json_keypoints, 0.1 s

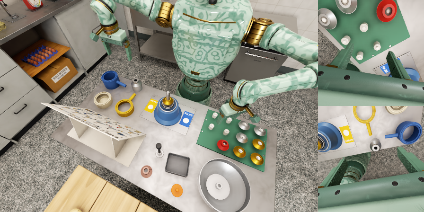R 440 -332 324, -1 1 -100, 0 -100 -1, 110. L 460 242 133, 0 -1 -100, 68 -73 0, 73. Base. Camera 901 115 758, -50 -27 -82, -42 90 -4
{"right": {"points": [441.3, -333.3, 444.2, 440.1, -267.1, 324.8, 440.0, -397.1, 323.5]}, "left": {"points": [459.9, 242.8, 253.3, 491.3, 207.7, 133.5, 427.9, 276.0, 133.2]}, "base": [0.0, 0.0, 0.000]}

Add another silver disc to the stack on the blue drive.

{"right": {"points": [441.4, -333.4, 444.0, 440.2, -267.3, 324.6, 440.1, -397.3, 323.5]}, "left": {"points": [459.3, 292.6, 230.0, 490.3, 257.6, 110.0, 427.5, 326.5, 109.9]}, "base": [0.0, -0.1, 0.000]}
